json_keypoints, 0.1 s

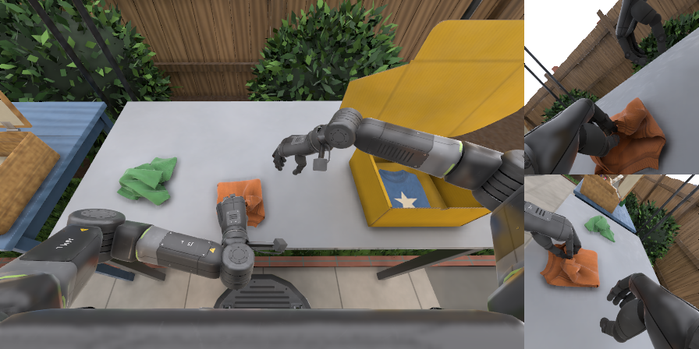R 451 -80 113, 0 0 -100, 42 91 0, 32, tips 15 24 124, 21 70 125, 4 70 125, -13 70 122, -27 72 109. L 350 71 45, 49 9 -87, -85 -15 -50, 0, tips 15 -40 124, 21 -54 127, 4 -56 125, -13 -56 123, -29 -56 110. Base. Head 0 54. Camera 73 -1 630, 57 0 -82, 0 -100 0
{"right": {"points": [451.0, -80.2, 232.6, 439.8, -103.2, 112.6, 461.6, -56.3, 112.7], "thumb": [15.4, 23.6, 124.0], "index": [20.7, 70.3, 125.5], "middle": [3.8, 70.3, 125.2], "ring": [-12.5, 70.1, 121.8], "little": [-27.4, 72.1, 109.2]}, "left": {"points": [291.3, 60.6, 148.3, 341.9, 69.8, 39.4, 359.1, 72.9, 49.6], "thumb": [14.8, -39.7, 124.3], "index": [20.8, -54.1, 126.7], "middle": [3.6, -55.6, 124.8], "ring": [-13.2, -56.0, 122.5], "little": [-29.0, -56.0, 110.4]}, "base": [0.0, 0.0, 0.000], "head": [0.001, 0.949]}

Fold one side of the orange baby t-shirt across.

{"right": {"points": [450.8, -80.1, 233.0, 439.6, -103.2, 113.0, 461.4, -56.3, 113.1], "thumb": [15.2, 23.1, 124.0], "index": [20.4, 70.9, 125.2], "middle": [4.3, 70.9, 124.9], "ring": [-12.9, 69.6, 121.9], "little": [-27.5, 72.2, 109.4]}, "left": {"points": [290.9, 61.0, 151.8, 321.8, 66.6, 32.9, 369.0, 75.1, 57.8], "thumb": [14.8, -19.7, 124.3], "index": [20.8, -73.1, 125.7], "middle": [4.7, -69.6, 124.8], "ring": [-12.2, -71.0, 122.5], "little": [-28.2, -70.7, 109.6]}, "base": [0.2, 0.0, 0.000], "head": [0.002, 0.948]}
